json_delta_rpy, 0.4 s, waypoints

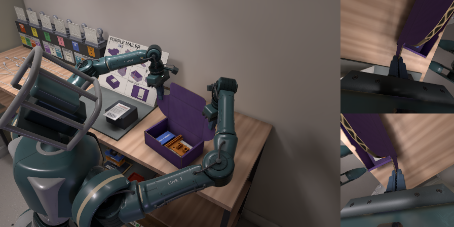R 559 -188 1047, 3 17 -98, 98 -21 0, 2. L 558 103 1047, 3 -18 -98, -98 -21 1, 2. Base. Camera -134 -613 1726, 57 54 -61, 70 -71 2

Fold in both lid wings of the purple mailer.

{"right": {"position": {"x": -12.8, "y": 5.2, "z": 0.0}, "rotation": {"roll": 0.0, "pitch": -0.2, "yaw": -17.6}, "grip": 0.00}, "left": {"position": {"x": -13.1, "y": -5.8, "z": 0.0}, "rotation": {"roll": 0.0, "pitch": -0.2, "yaw": 17.5}, "grip": 0.00}, "base": {"forward": 0.0, "left": -0.2, "turn_left": 0.0}}
